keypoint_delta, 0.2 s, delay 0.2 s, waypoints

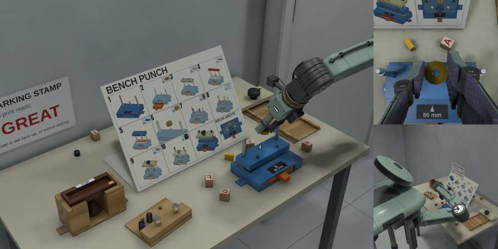R 213 720 1079, -33 84 43, 79 0 62, 27. Base. Camera 1657, 0 55 83, 100 1 0

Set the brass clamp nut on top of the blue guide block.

R494527495505500506492500496 B500501500
